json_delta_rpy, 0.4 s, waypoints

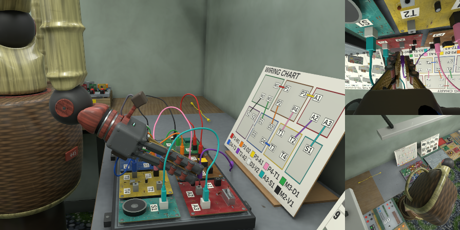R 607 -164 896, 84 22 -49, -25 97 1, 10. Base. Camera 711 -701 1160, -25 93 -26, 96 26 1

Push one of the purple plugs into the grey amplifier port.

{"arm": {"position": {"x": -0.2, "y": 0.5, "z": -10.1}, "rotation": {"roll": -0.3, "pitch": -0.2, "yaw": 0.2}, "grip": 0.01}}
